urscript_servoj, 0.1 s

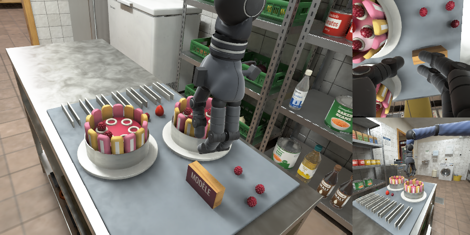R joints 112 37 -119 111 -69 13 -87, 708 -194 121, -4 2 -100, -36 -93 0, 25, tips 0 -25 177, 15 23 178, -15 23 179. Torso joints 650. Base. Camera 370 -438 434, 59 59 -55, 74 -66 9
servoj([1.9544, 0.6454, -2.0845, 1.9402, -1.2033, 0.2290, -1.5189])
rq_move(213)
set_thumb([0.000, -0.025, 0.177])
set_index([0.015, 0.023, 0.178])
set_middle([-0.015, 0.023, 0.179])
set_torso([0.650])
set_base([0.000, 0.000, 0.0000])

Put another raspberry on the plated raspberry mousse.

servoj([1.9377, 0.6858, -2.1182, 1.8671, -1.2008, 0.2012, -1.6242])
rq_move(214)
set_index([0.015, 0.022, 0.178])
set_middle([-0.015, 0.022, 0.178])
set_base([0.000, 0.000, -0.0006])
